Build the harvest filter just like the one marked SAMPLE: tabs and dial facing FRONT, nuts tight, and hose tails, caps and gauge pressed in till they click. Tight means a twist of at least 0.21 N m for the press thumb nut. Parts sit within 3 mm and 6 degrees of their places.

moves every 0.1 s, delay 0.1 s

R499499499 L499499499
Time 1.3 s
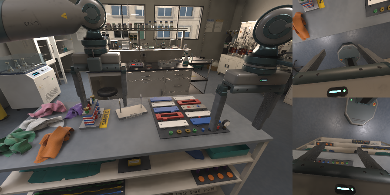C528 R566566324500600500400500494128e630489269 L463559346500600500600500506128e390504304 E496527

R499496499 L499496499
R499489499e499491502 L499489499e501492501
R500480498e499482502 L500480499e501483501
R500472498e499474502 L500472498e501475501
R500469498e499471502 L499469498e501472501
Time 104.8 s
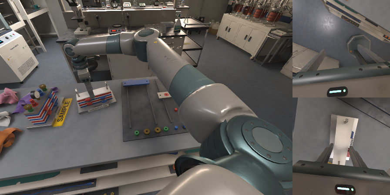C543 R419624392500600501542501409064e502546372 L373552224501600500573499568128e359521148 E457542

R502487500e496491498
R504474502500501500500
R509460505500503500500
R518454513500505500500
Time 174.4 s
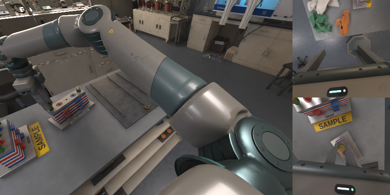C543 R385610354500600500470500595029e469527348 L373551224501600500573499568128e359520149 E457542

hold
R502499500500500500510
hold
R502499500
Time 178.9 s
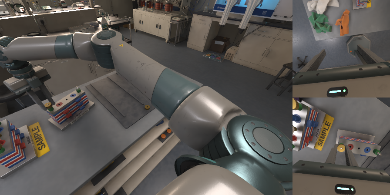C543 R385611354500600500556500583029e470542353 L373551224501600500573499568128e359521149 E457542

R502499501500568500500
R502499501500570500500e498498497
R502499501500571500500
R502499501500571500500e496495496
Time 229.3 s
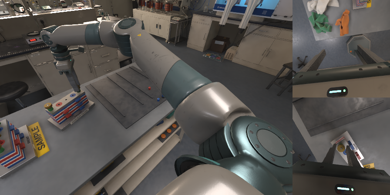C543 R405610388500600500546500411039e487537364 L373551224501600500573499568128e359520149 E457542

R501500500500429500500
R501499500500429500500
R501499500500430500500e497505498
R502499500500430500500
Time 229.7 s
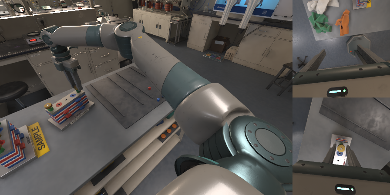C543 R405611388500600500595500470039e487539364 L373551224501600500573499568128e359521149 E457542

R502499500500429500500
R502499499500429500500e498505499
R502500499500429500500
R501499500500441501500
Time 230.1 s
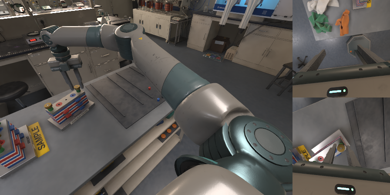C543 R405611388500600500589500546039e487540364 L373551224501600500573499568128e359520149 E457542

R501499500500462501500
hold
R502499499500494500500
R502499499500499500476
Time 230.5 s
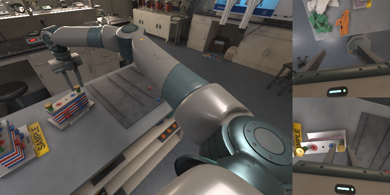C543 R405611388500600500569500573039e488541364 L373551224501600500573499568128e359520149 E457542

hold
hold
hold
R502499500500512500500
R502499500500532500500e496497497
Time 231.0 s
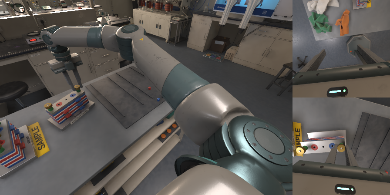C543 R405611388500600500569500573029e488541364 L373551224501600500573499568128e359520149 E457542

R502499500500553500500
R502499500500565500500
R502499500500569500500e496497497
R502499500500570500500
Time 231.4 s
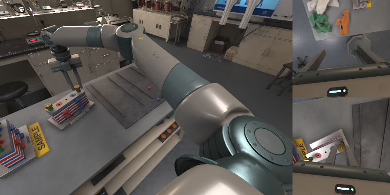C543 R405611388500600500597500526029e488540364 L373551224501600500573499568128e359520149 E457542

R502499500500571500500
R502499500500571500500e495496496
R502499500500571500500
R503499500500571500500
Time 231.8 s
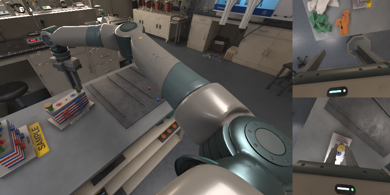C543 R405611388500600500587500451029e487538364 L373551224501600500573499568128e359521149 E457542

R503499500500571500500e496496497
R503499500500571500500
R503499500500571500500
R503499500500571500500e495498497
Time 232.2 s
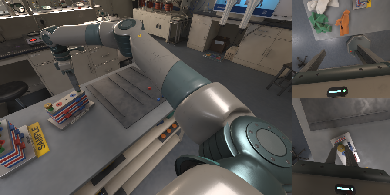C543 R405611388500600500526500404029e487536363 L373551224501600500573499568128e359520149 E457542

R503499500500571500500
R503499500500571500500e495495496
R503499500500571500500
R503499500500571500500
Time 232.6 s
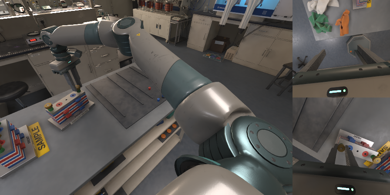C543 R405611388500600500450500413029e487535363 L373551224501600500573499568128e359521149 E457542

R503499500500571500500e495496496
R503499500500571500500
R503499500500570500500e494493495
R503499500500570500500
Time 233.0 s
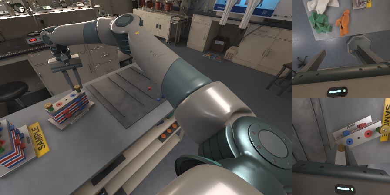C543 R405611388500600500404500474029e486533362 L373551224501600500573499568128e359521149 E457542

R502499500500571500500
R502499500500571500500e494496495
R502499500500571500500
R502499500500571500500e494494494
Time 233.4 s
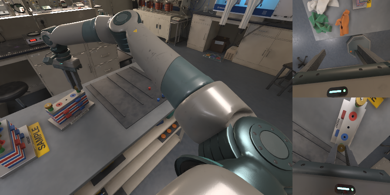C543 R405611388500600500413500549029e485530361 L373551224501600500573499568128e359521149 E457542

R502499500500571500500
R502499500500571500500e494492493
R502499500500559500500
R502499500500538500500
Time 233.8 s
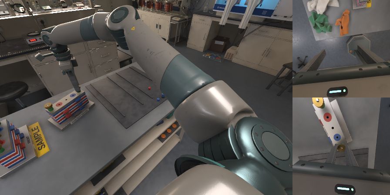C543 R405611388500600500473500596029e484527359 L373551224501600500573499568128e359520149 E457542

R502499500500518500500
hold
hold
hold
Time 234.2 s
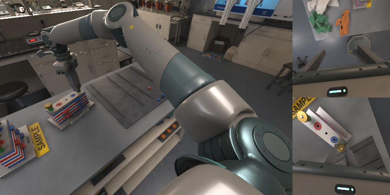C543 R405611388500600500497500600029e484526359 L373551224501600500573499568128e359520149 E457542

R502499500500500500510
hold
hold
hold
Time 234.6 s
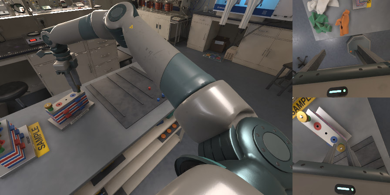C543 R405611388500600500497500600039e484526359 L373551224501600500573499568128e359520149 E457542

R502499499500496500500
R502499499500478500500
R502499499500457500500
R502499500500440500500e499510502
R501499500500433500500
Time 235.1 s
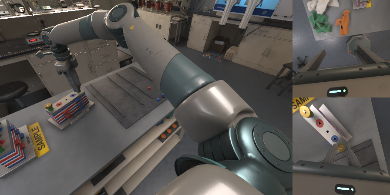C543 R405611388500600500470500596039e485528360 L373551224501600500573499568128e359521149 E457542

R501499500500430500500
R501499499500430500500e499511502
R502499500500429500500
R502499500500429500500
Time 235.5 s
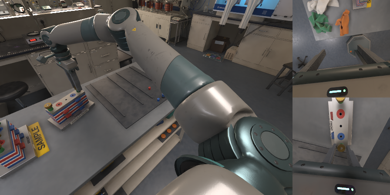C543 R405611388500600500412500548039e486530361 L373551224501600500573499568128e359520149 E457542

R502499500500429500500e499511502
R502500499500429500500
R502499499500430500500e497509501
R502499499500429500500
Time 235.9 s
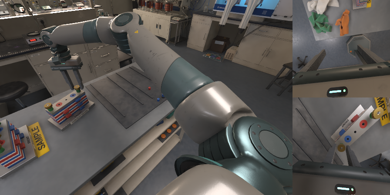C543 R405611388500600500404500472039e486533362 L373551224501600500573499568128e359521149 E457542

R502499500500429500500e497507500
R502499500500429500500
R502500500500430500500
R501499500500430500500e497507499
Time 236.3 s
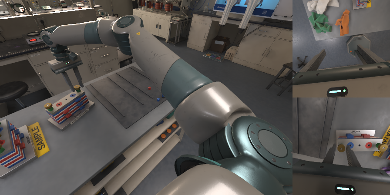C543 R405611388500600500452500412039e487535363 L373551224501600500573499568128e359521149 E457542

R501499500500429500500
R501499500500429500500
R502499499500429500500e497508500
R502500500500429500500
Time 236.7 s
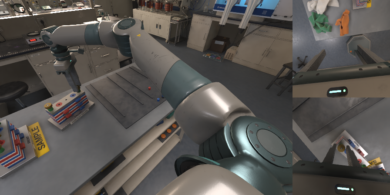C543 R405611388500600500528500404039e487537363 L373551224501600500573499568128e359521149 E457542

R502499500500429500500
R502499500500429500500e498506499
R502499500500430501500
R502499500500430501500
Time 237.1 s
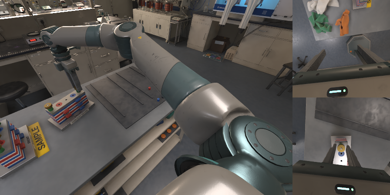C543 R405611388500600500588500452039e487539364 L373551224501600500573499568128e359521149 E457542

R502499500500430501500e498504500
R501499500500429500500
R501499499500429500500
R501499499500432500500
